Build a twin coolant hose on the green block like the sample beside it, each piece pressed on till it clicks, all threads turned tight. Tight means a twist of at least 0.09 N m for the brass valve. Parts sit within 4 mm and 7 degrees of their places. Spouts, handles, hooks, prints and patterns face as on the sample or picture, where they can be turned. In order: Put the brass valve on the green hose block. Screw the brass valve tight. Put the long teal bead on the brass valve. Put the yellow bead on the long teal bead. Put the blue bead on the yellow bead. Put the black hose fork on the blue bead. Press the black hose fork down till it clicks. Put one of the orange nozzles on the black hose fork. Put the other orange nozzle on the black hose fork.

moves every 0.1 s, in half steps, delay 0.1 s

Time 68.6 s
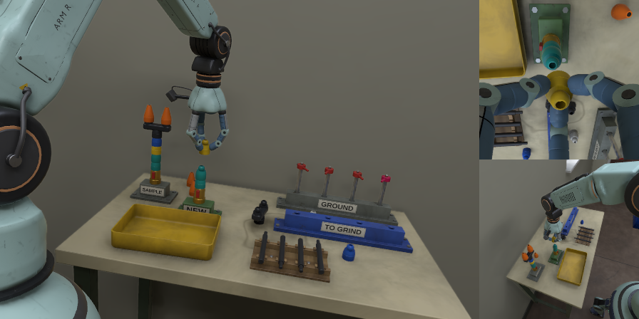C518 R483567478501600505560495579019t500483645i515509646m485509645e445462409

hold
hold
hold
R500510502t500525485i467481473m532482474
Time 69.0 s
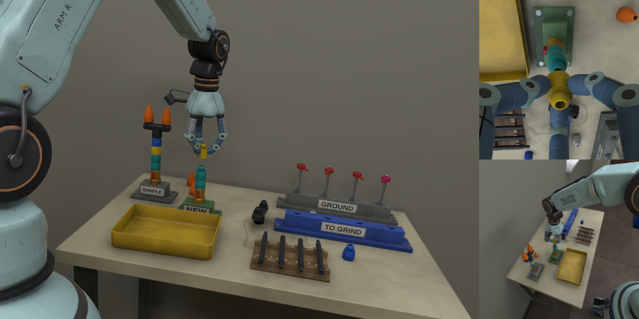C518 R482568478501600505560495579019t500483645i515509646m485509645e445462409

R500520502t500527483i465480470m534481471
R498526500t500528482i464479468m535480470
R498526500
R500524500
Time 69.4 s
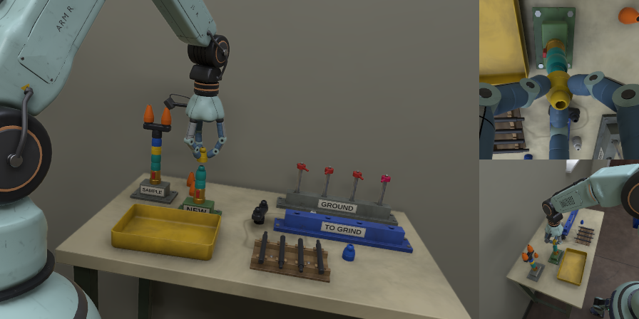C518 R482573478501600505560496580019t500483645i515509645m485509645e446464411

R500520500
R500518500
R500518500
R500516500
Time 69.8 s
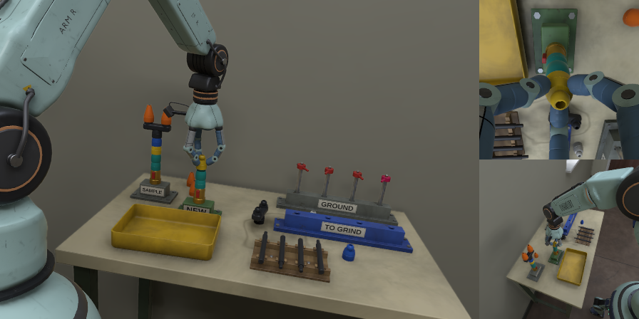C518 R482577478501600505561496579019t500483645i515509645m485509645e447465413

R500516500
R500518500
R500518500
R500512500
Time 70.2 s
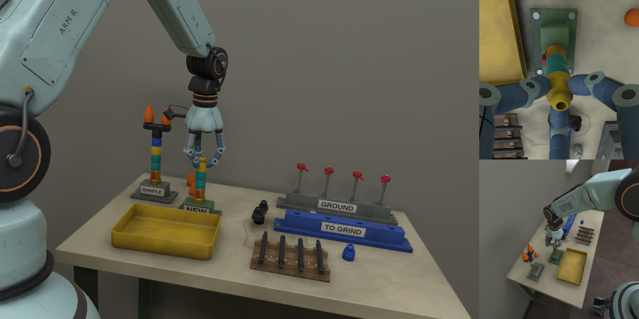C518 R482578478501600506560495579019t500483645i515509645m485509645e447465413

R500506500
R500502500
R500498500
hold
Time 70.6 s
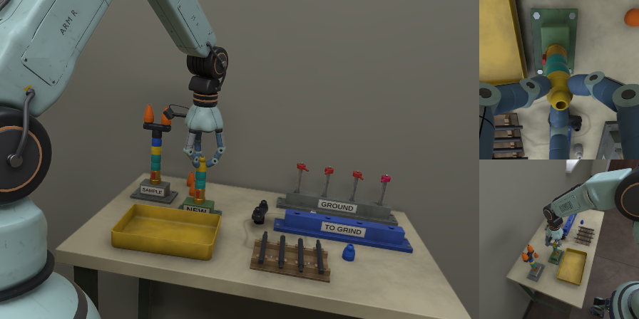C518 R482577478501600505560496580018t500483645i515509645m485509645e447465413

hold
R500498500
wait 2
R500500500t500515492i480488487m520489488
R500502500t500501500i499500500m501500500
Rt500498500i502501500m498501500
R500498500t500496500i503502500m497502500
R500486500t500493500i506504500m494503500
R502474500t500492500i507504500m493504500
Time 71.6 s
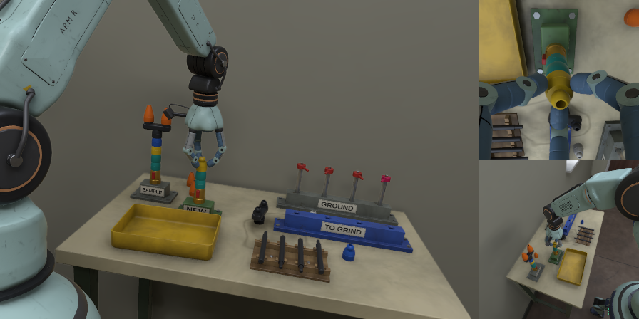C518 R482576479501600505560496580027t500478645i518511646m481511646e447465412

R515462492t500495501m495503501
R535458486
R564468475
R587484466498500500500i500500501
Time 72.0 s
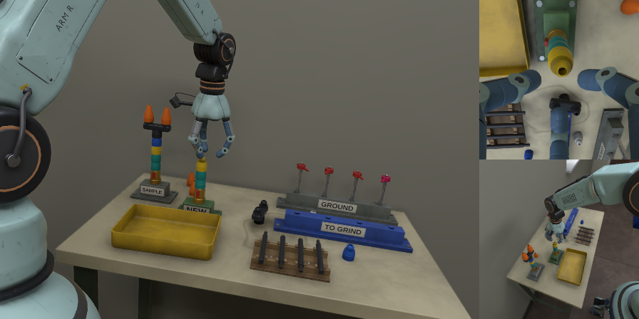C518 R490568475501600505560495580039t500473646i524514646m476514646e448463409

R599498463
R599506463
R597514463498500498500t500499501
R597516463
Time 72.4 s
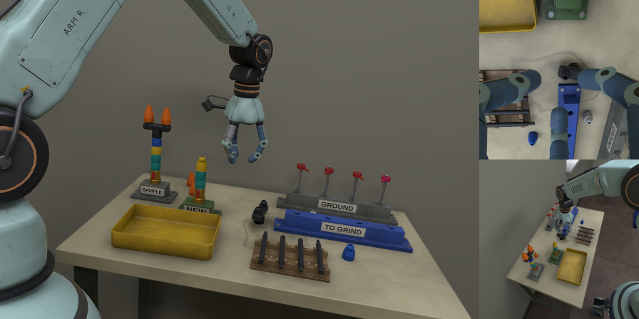C518 R511569468500600504560497580039t500473646i524514647m476514647e458467408

R597520463498500500500
R595524464
R595528464498500498500
R593528466
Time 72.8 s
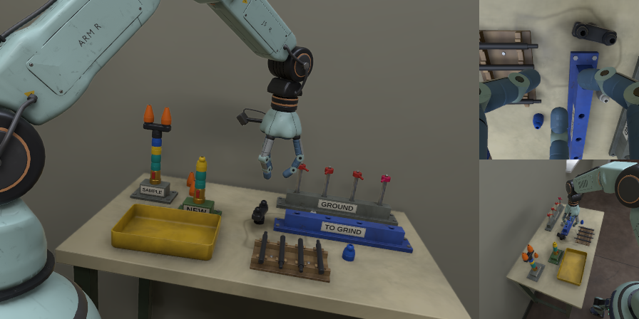C518 R532574460500600503560498580040t500472647i524514647m476514647e471474409

R593532466498500498500
R593534466
R593538464498500498500
R591542464
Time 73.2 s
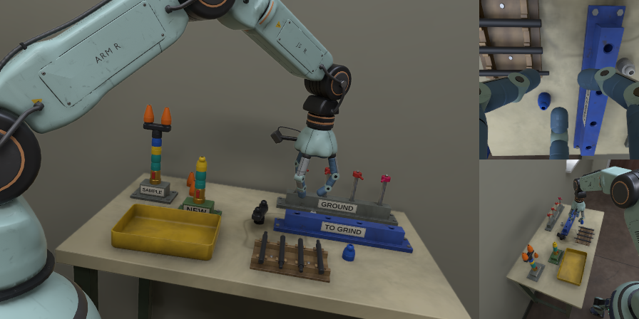C518 R552581452500600502560499580040t500472647i524514647m476514647e484486408

R585546469
R583552469498502498500
R572558474
R558560478
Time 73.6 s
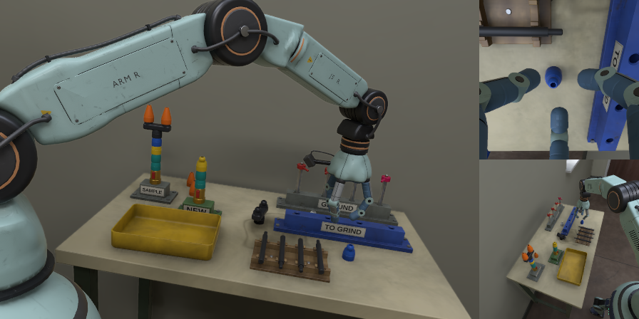C518 R570592445500600500561500579040t500472647i524514647m476514647e497503407

R535550488
R515534494
R504516500
hold
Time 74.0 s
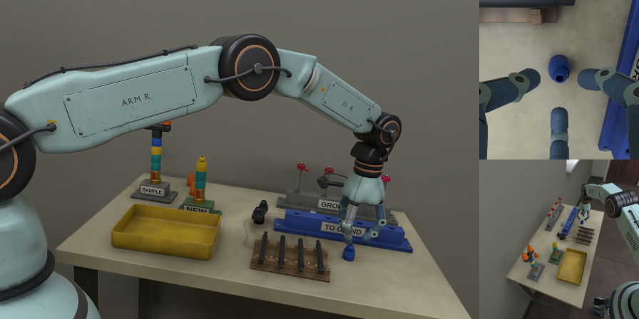C518 R575600444500600500561500579040t500472647i524514647m476514647e501511406

hold
hold
R498510500
R498520500
R500528502
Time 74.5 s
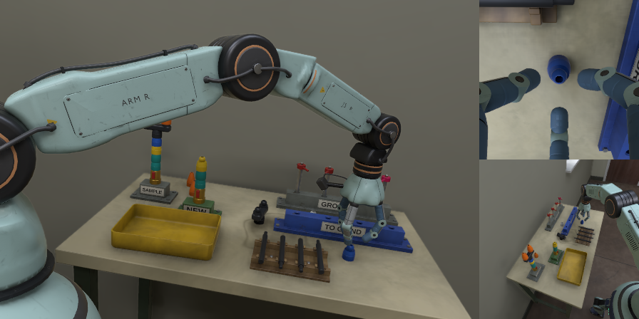C518 R575602444501600500561499579040t500472647i524514647m476514647e501512406

R500532502
R500532500
R500526500t500507500i494496500m505497500
R500518500t500503499i498498499m502499499
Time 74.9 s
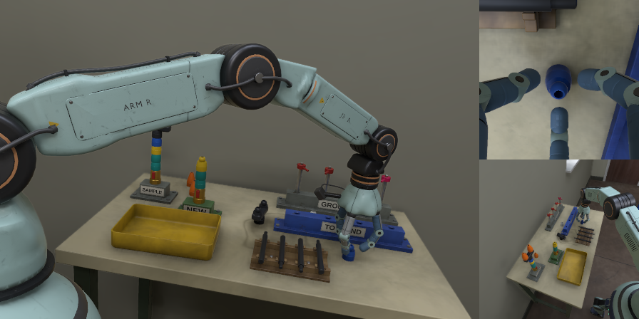C518 R575608444500600500561500579039t500472647i524514647m476514647e502516407

R500510500t500507498i492495497m507495498
R500506500t500506500i495497500m504497500
Rt500504501i497498501m503498501
Rt500503501i498499501m502499501
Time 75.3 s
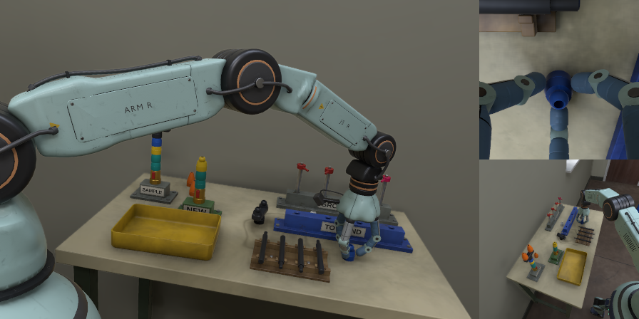C518 R575610444500600500561499579024t500480646i517510646m482510646e502517407

Rt500502498i497498498m503498498
R500500500t500509495i489494494m511494494
R500490500t500517491i479488487m521488487
R496472500t500525485i470483477m530483478
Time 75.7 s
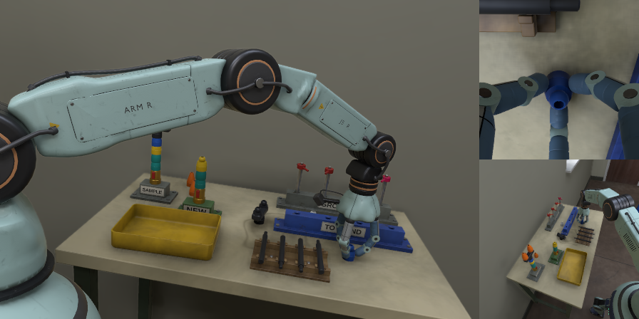C518 R575610444500600500561499579021t500481646i516509646m483510645e502516407

R483450506
R463434514
R442430522
R429434528
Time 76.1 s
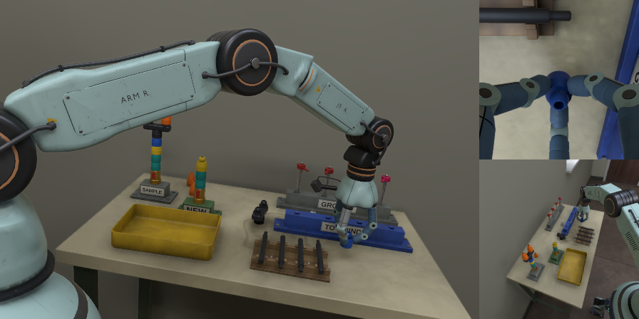C518 R569599446501600501561499579019t500483645i514509645m485509645e496502408

R421440531
R417444531
R417448531
R415450533
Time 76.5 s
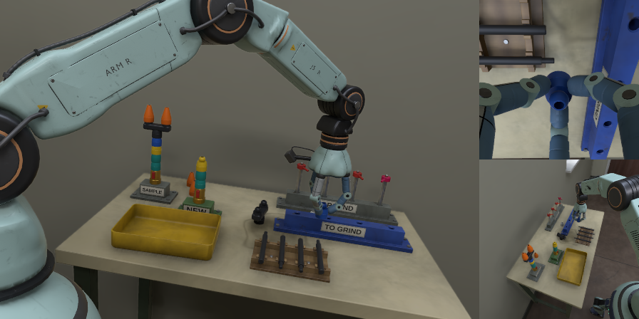C518 R552586452501600500561499579019t500483645i514509645m485509645e483486409

R413454534
R411454534
R411456534
R411458534
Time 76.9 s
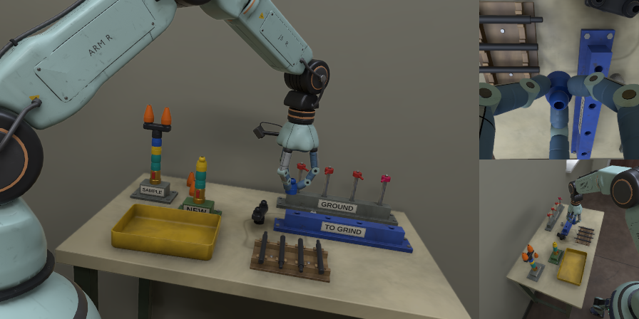C518 R533575460501600500561499579019t500483645i514509645m485509645e469474410

R411462534
R409462534t500523487i472482478m528482479
R409464534
R407466536
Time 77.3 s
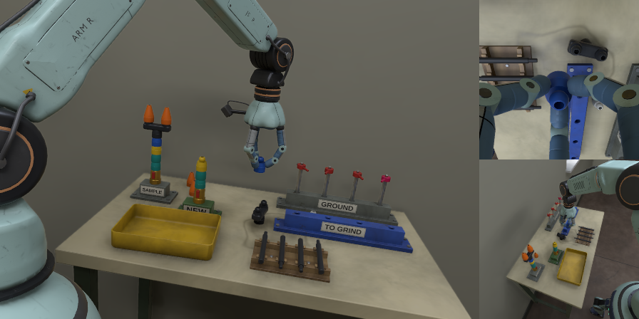C518 R513567467501600500561499579019t500483645i514509645m484509645e457467409

R407470536500498504500
R405474536
R411482534500500502500
R419492531
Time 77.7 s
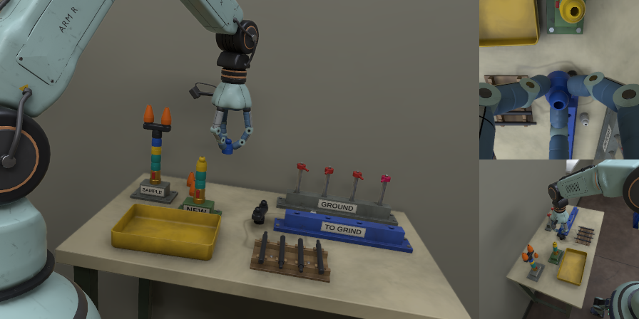C518 R493561475500600500560500580019t500483645i514509645m484509645e447463408

R444504522
R471512511
R490512503
hold
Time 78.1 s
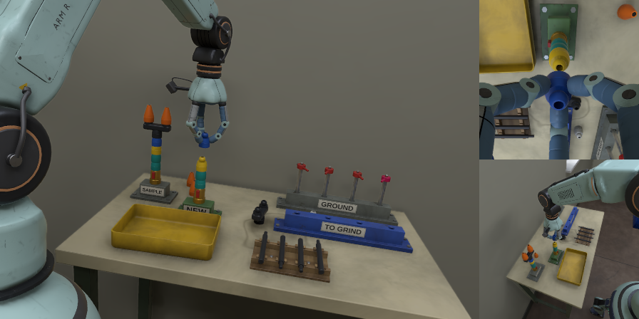C518 R482562478500600500561500580019t500483645i514509645m484509645e444462409

hold
hold
R502510500t500527483i468479472m532480473
R502520500t500528482i467479471m533480471
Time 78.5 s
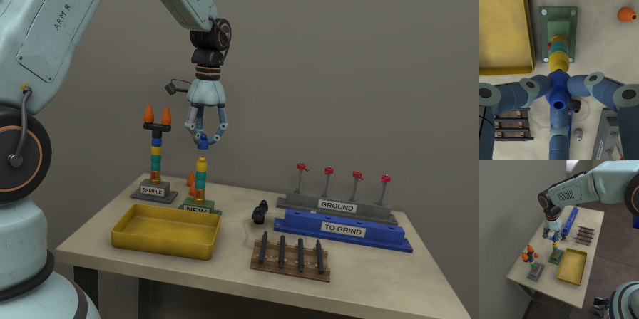C518 R482563478500600500561500580018t500483645i514508645m485509645e445463410

R500524502m534480471
R500524502
R500522500m533480472
R500520500
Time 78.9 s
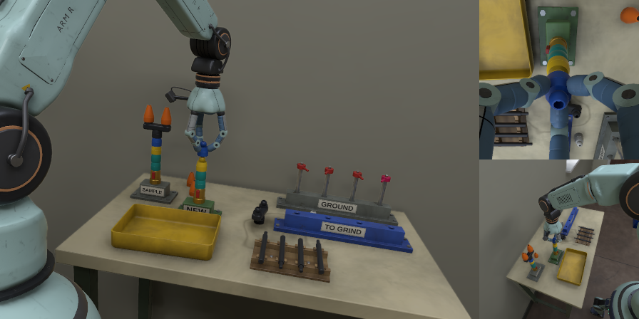C518 R482568479500600500561500580018t500483645i514508645m485509645e446464411

R500518500
R500518500
R500516500
R500516500
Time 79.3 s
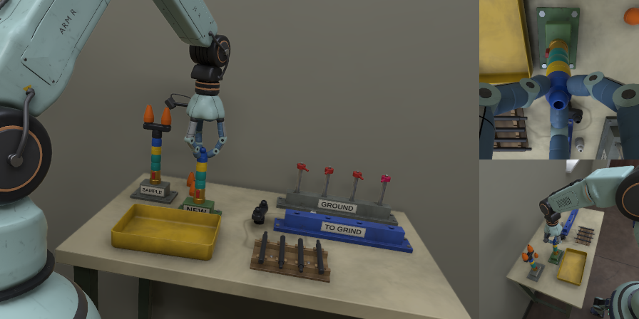C518 R482571479500600500561500580018t500483645i514508645m485509645e446465413

R500518500
hold
R502512500i466480471
R502504500
R500500500
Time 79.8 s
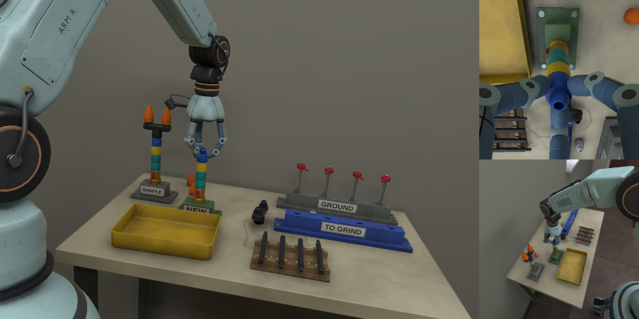C518 R482571479500600500561500580018t500483645i514509645m485509644e446465413

R500496500
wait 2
R500500500t500522488i473484480m527484481
R500502500t500508497i490494495m510494495
Rt500499500i501500500m499500500
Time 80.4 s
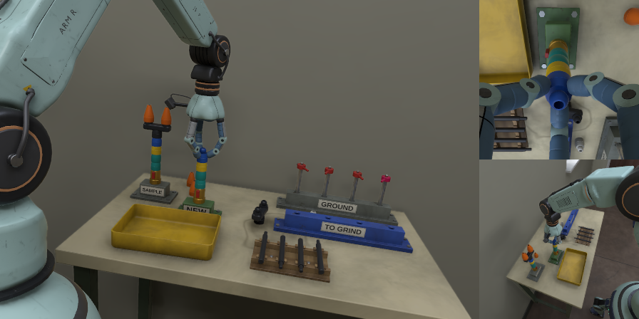C518 R482571479500600500561500580020t500482645i515509645m484510645e446465413

R500498500t500497500i502501500m498501500
R500488500t500495500i504502500m496502500
R502474500t500486500i513507500m488507500
R510460499500502500500t500487501i512507501m489506501
R524456499500506500500t500491501
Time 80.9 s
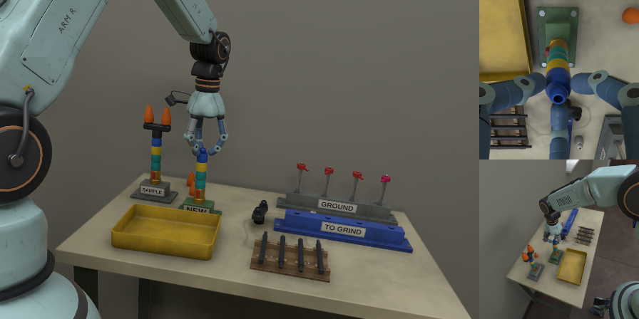C518 R483567479500600500561500579037t500472646i522513646m477514645e446464411

R550474501500508500500
R574498500500510500500
R587526501500510500500
R589544500500512500500
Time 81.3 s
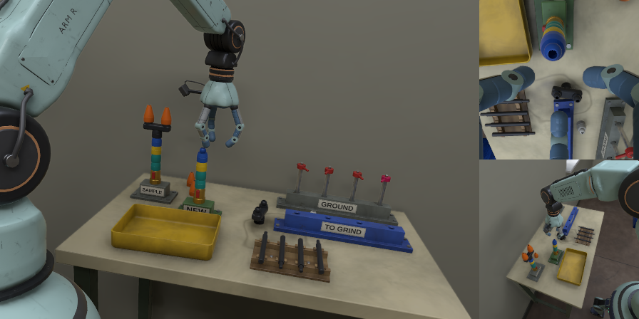C518 R495563479500600500566500576050t500467647i528517646m472516646e452467413

R584558499500512500500
R576564500500512498500
R570572500500512498500
R563576501500512498500
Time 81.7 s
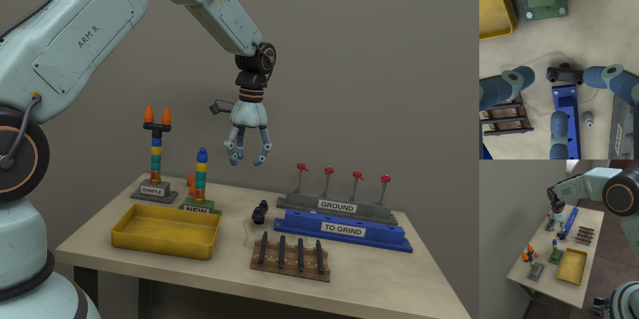C518 R513576479500600500572500569050t500467647i529517646m472517646e464478419

R548578501500510498500
R532574499502508500500
R518556500502506500500
R508534501500504498500
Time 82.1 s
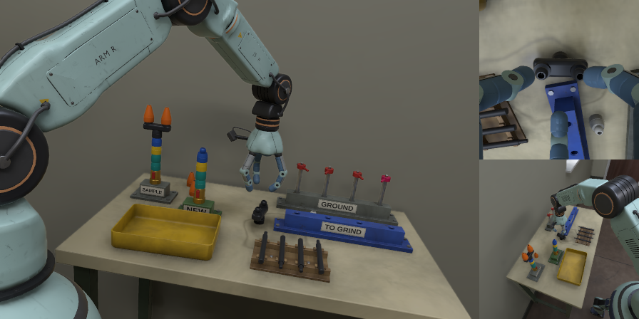C518 R522593479499600500577501564050t500467647i529517646m472517646e472488423

R502516500500502498500
hold
hold
hold
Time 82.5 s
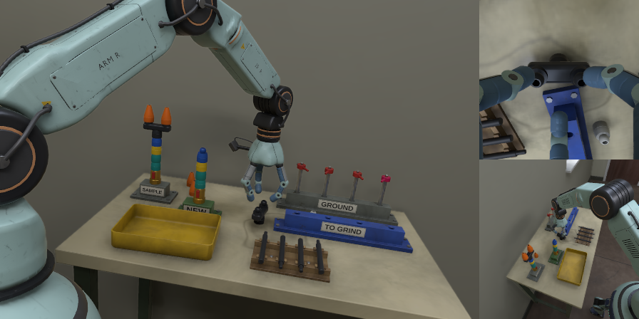C518 R523596479500600500578500563050t500467647i529517646m472517646e472489424

R498510500
R496522500
R496534500
R498538500
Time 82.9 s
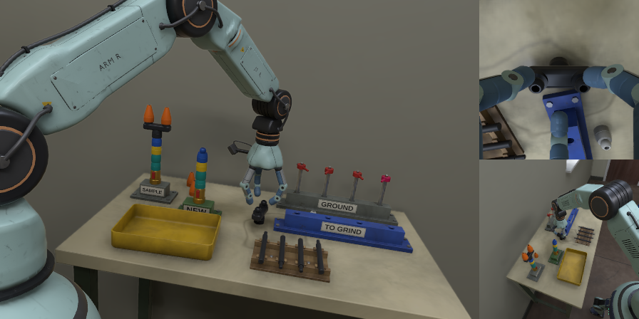C518 R522600479500600500578500563050t500467647i529517646m472517646e473491425

R500536502
R500530500t500506500i496497500m504498500
R500522500t500512500i490494500m509494500
R500514500t500512500m509494500
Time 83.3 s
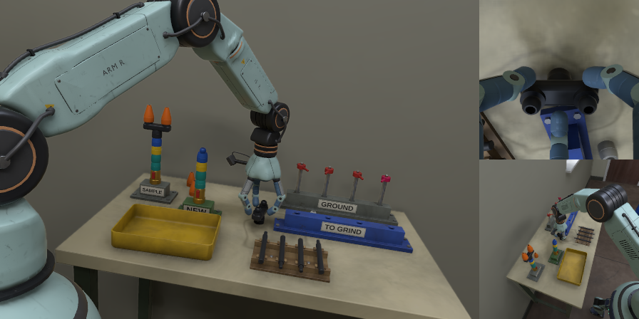C518 R522607479500600500578500563042t500472647i525515646m475515646e474494426

Rt500505500i491495500m509495500
R500502500t500499500i496498500m499501500
Rt500502499i498499499m502499499
Rt500507498i495498498m506497498
R500500500t500510497i491495496m511494496
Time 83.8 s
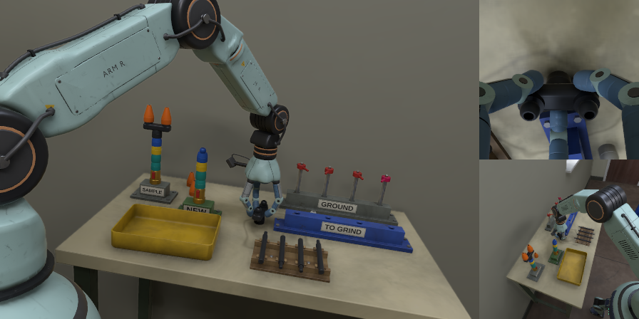C518 R522607479500600500578500563032t500477647i521511647m477512647e474495426

R500488500t500510497i488494495m513493495
R500474500500502500500t500508497
R494456499500512500500m513492495
R488444499500524500500
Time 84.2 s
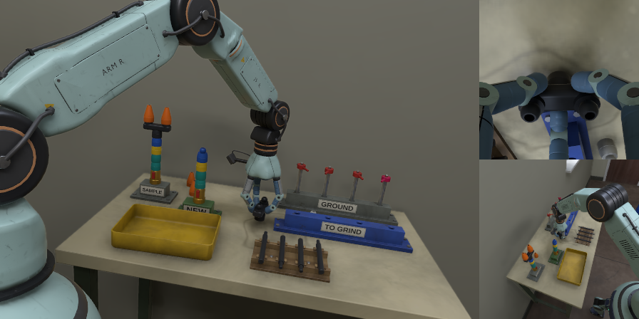C518 R522602479500600500580500560029t500479646i519510646m478512647e473491425

R482440500500532500500m513493495
R478442500500536502500i489496495
R474442503500536502500
R470444501500536500500
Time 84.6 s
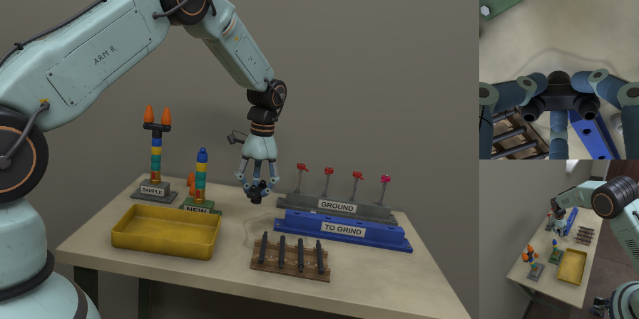C518 R517589479500600500593500538029t500479646i519510646m478512647e468483422

R468448501500534500500
R466448502500536502500
R466450500500536502500
R466448500500536500500
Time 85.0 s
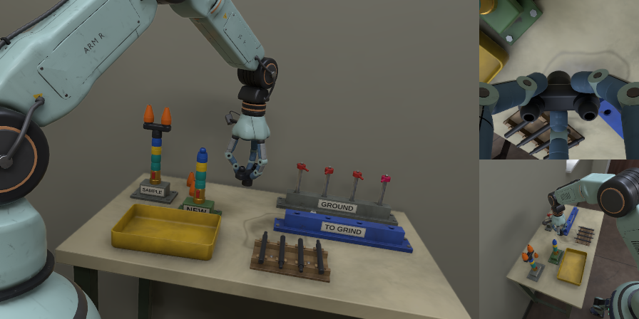C518 R510578479500600500599500511029t500479646i519510646m478512647e461476418

R464450502500534500500i489497496
R462450502500534502500
R462452500500534502500
R460452500500536500500
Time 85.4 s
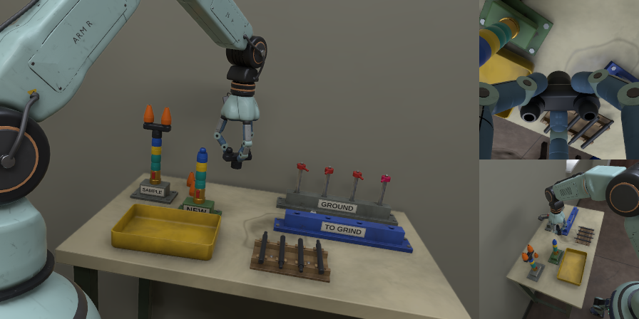C518 R502567479500600501599500485029t500479646i519511646m478512647e455469414

R460454502498536500500
R460456502500534502500
R456456503500534502500
R454458501500536500500
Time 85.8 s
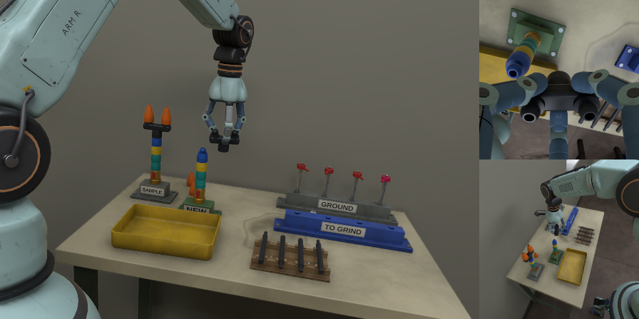C518 R493557480500600500591500459029t500479646i519511646m478512647e449464410

R454466501500534500500
R454474501500532502500i489498496m514493494
R468494499500522502500
R484510500500514500500
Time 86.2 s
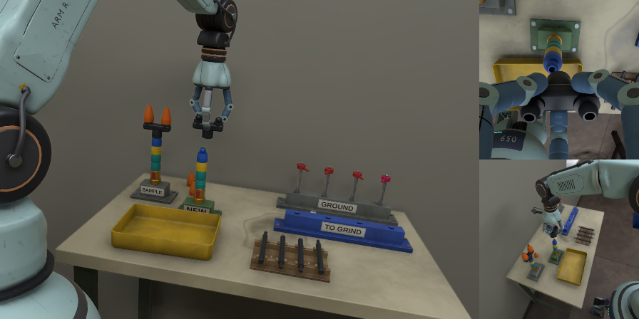C518 R483552480500600500580500440029t500479646i519511646m478512647e444461407

R494512501
R498504500498502502500
R498500500
R500500500500500500500
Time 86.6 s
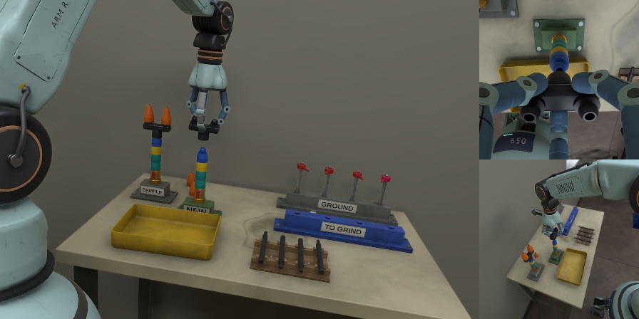C518 R483553480500600500578500437029t500479646i519511646m478512647e444461408

hold
R500502500
R500510502498500498500
R500520504
R500524504498500498500
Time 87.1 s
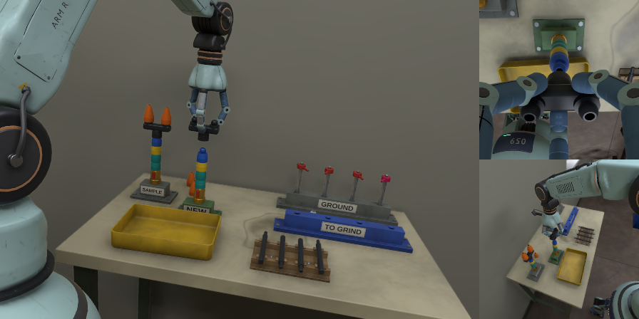C518 R483555480501600499578499437029t500479646i519511646m478512647e444462409

R502524502496498498500
R500522502
R500522500500500500500
R500516500
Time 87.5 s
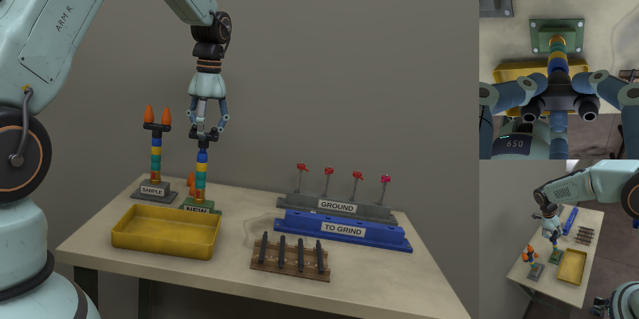C518 R483560481501600497578497438029t500479646i519511646m478512647e445464411

R500510500t500505498i492499497m511495495
R500506500t500502499i497500499m504498499
R500506500t500499500i501500500m499500500
R500506500t500497500i503501500m497501500
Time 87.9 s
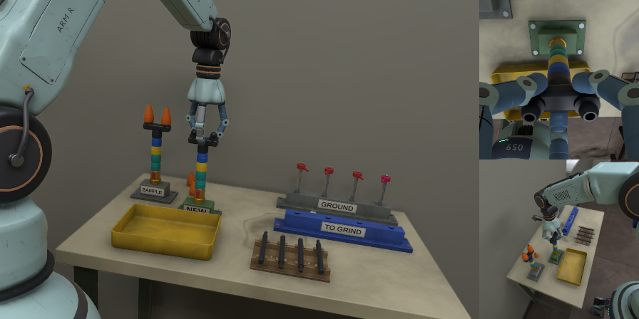C518 R483562480501600497578497438030t500479646i519511646m477513647e445464412

R500510500t500495500i504502500m496502500
R500524498t500486500i510507500m491506500
R502540498502500500500i509506500m493505500
R502554498504498502500t500493500i506504500m497502500
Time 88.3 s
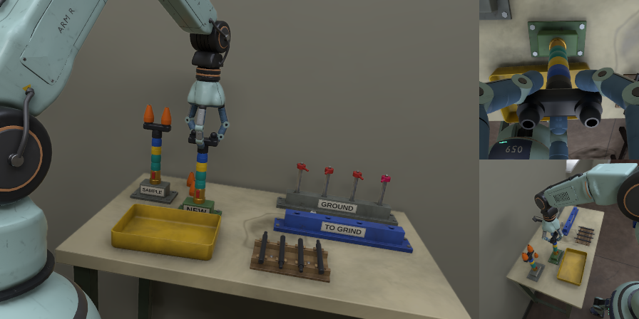C518 R483566480501600498578497438046t500470646i525515646m471516647e446465413

R500564498
R500558498502500502500
R500546498
R500532498m501500500
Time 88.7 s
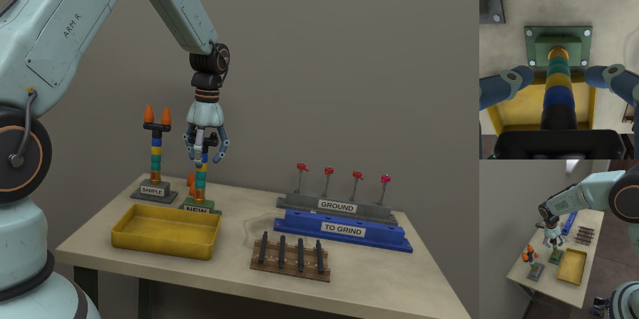C518 R483578480500600500579500438053t500466646i529517646m470517647e448468417

R500524500
R500520500
R500520500
R500512500
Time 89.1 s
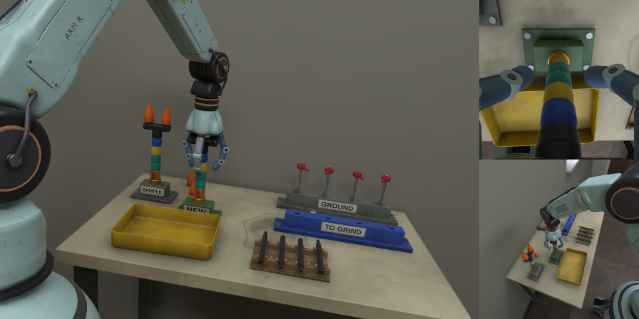C518 R483581480500600500579500438053t500466646i529517646m470517647e449469417

R500494500
R500460502
R500422502
R500398498
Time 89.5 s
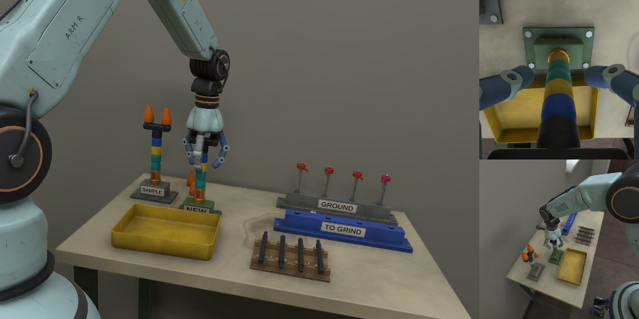C518 R483575480500600500579500438052t500466646i529517646m470517647e447466414

R500398498
R500414500
R500436502
R500464502
